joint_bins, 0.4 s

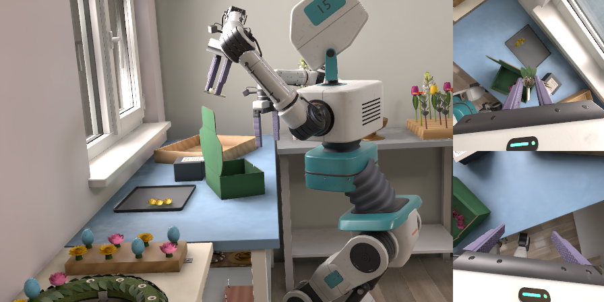R joints 105 38 -88 107 -75 97 -110, 416 -144 121, 0 0 -100, 0 -100 0, 128. L joints 149 26 -107 87 120 -106 139, 432 179 364, 29 23 -93, 96 -12 27, 32. Torso joints 208. Base. Camera -704 1744 543, 56 -80 -20, -82 -56 -7

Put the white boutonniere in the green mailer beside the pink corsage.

128 128 128 128 128 128 128 255 110 137 133 173 145 151 128 61 128 128 128 128
